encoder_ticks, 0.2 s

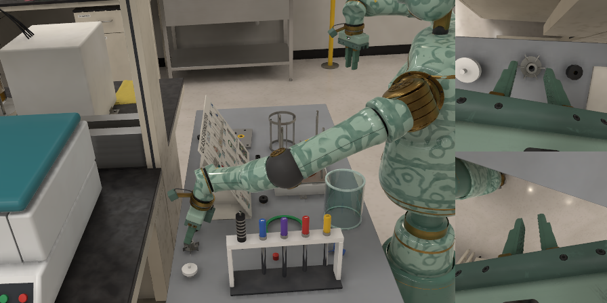R joints 112 75 -100 116 -121 115 -58, 389 -368 342, 0 0 -100, 88 -48 0, 22. L joints 66 45 -88 59 81 -57 61, 581 427 57, 31 13 -94, 35 -93 -1, 43. Torso joints 399. Base. Camera -157 1298 982, 48 -72 -50, -85 -53 -6
3318,2901,910,3371,667,3358,1385,22,2797,2558,1042,2716,2968,1397,2736,43,399,0,0,2048

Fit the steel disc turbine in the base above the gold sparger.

3318,2901,910,3371,667,3358,1385,22,2775,2521,1051,2647,2975,1433,2690,45,399,0,0,2048
